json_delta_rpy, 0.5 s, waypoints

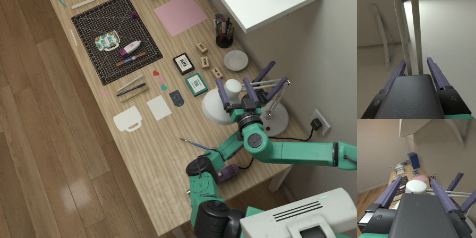R 492 258 442, 84 53 -15, 46 -82 -34, 80. L 596 135 385, 37 -38 85, -71 -71 -1, 58. Camera -66 151 1423, 36 21 -91, 31 -95 -10

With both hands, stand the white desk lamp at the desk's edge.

{"right": {"position": {"x": -4.3, "y": 0.7, "z": -10.3}}, "left": {"position": {"x": 11.9, "y": -11.8, "z": 26.1}, "rotation": {"roll": 0.2, "pitch": 0.3, "yaw": 0.1}}}
